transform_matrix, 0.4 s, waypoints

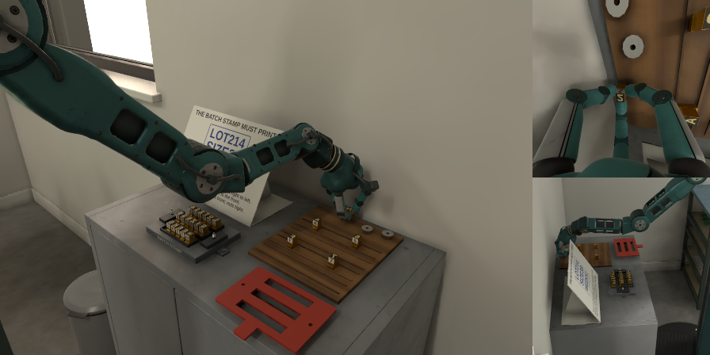R 710 78 934, 34 3 -94, -85 43 -29, 14, tips 0 -16 152, 13 8 152, -12 7 151. Base. Camera 89 -520 1426, 49 76 -43, 84 -54 0
matrix: -0.397 -0.852 0.340 0.710 -0.901 0.432 0.030 0.078 -0.172 -0.294 -0.940 0.934; gripper: 0.014; thumb: 0.000 -0.016 0.152; index: 0.013 0.008 0.152; middle: -0.012 0.007 0.151
base: 0.000 0.000 0.000

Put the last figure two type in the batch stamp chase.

matrix: -0.397 -0.852 0.340 0.710 -0.901 0.432 0.030 0.078 -0.173 -0.295 -0.940 0.938; gripper: 0.000; thumb: 0.000 -0.014 0.151; index: 0.009 0.005 0.150; middle: -0.010 0.006 0.150
